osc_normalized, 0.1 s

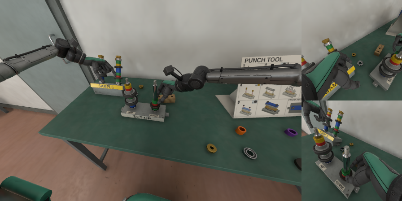R 536 81 111, -19 46 -87, 93 38 0, 17, tips 16 24 124, 15 67 125, 7 45 63, -10 43 56, -22 42 51. L 598 378 170, -18 -47 -87, -94 35 0, 46, tips 15 -5 124, 15 -88 126, 6 -44 74, -10 -40 66, -22 -39 60. Base. Head 13 33. Camera 158 22 446, 71 19 -67, 23 -97 -4

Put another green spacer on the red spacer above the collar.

[0.028, -0.136, 0.041, 0.000, 0.000, 0.000, 0.55, -0.004, -0.020, 0.000, 0.000, 0.022, 0.000, 0.000, 0.000, 0.015, 0.000, -0.001, 0.010, -0.001, -0.003, 0.013, 0.000, 0.000, 0.000, 0.000, 0.000, 0.000, 0.04, 0.000, 0.000, 0.000, 0.000, 0.000, 0.000, 0.000, 0.000, 0.000, 0.000, 0.000, 0.000, 0.000, 0.000, 0.000, 0.000, 0.000, 0.000, 0.000, 0.000]
